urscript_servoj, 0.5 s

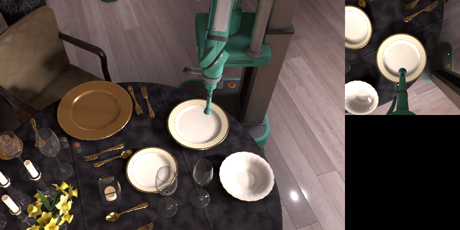R joints -77 12 23 101 -13 51 63, 168 468 103, -1 -1 -100, 0 -100 1, 40. Torso joints 526. Camera 327 1364 1307, -1 -59 -81, -100 2 0
servoj([-1.3396, 0.2115, 0.4066, 1.7621, -0.2260, 0.8952, 1.0979])
rq_move(0)
set_torso([0.526])

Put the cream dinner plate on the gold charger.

servoj([-1.2876, 0.2718, 0.4504, 1.7411, -0.2064, 0.7893, 1.0835])
